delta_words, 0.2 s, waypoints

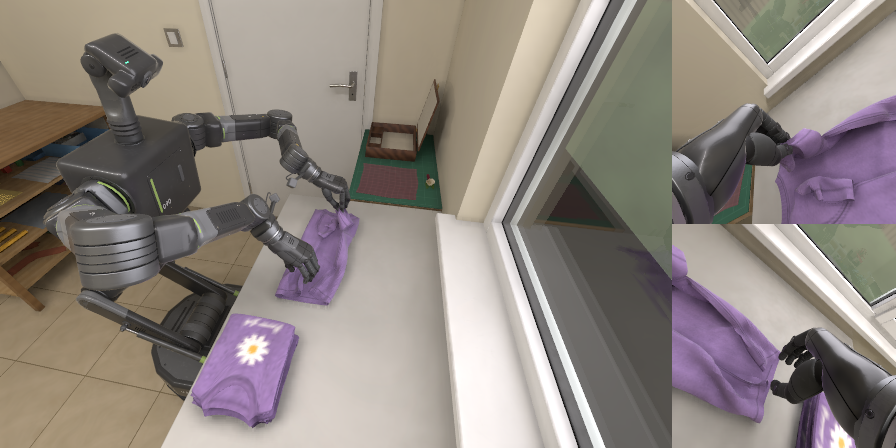R -92 647 542, 1 100 0, 98 -1 -22, 34, tips 15 22 124, 21 71 125, 4 72 126, -13 72 121, -28 74 109. L 21 634 796, 27 96 -6, -94 28 21, 0, tips 14 -42 124, 21 -51 126, 3 -48 126, -12 -47 122, -28 -49 109. Base. Camera 749, 1 66 75, 100 -1 0

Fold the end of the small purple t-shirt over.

R right 0 close 1t500500500l500500500 L left 21 down 13 away 6 tipnear 1 tipright 5t507456471i497528485m503514492r500500500l500500500 B500500500
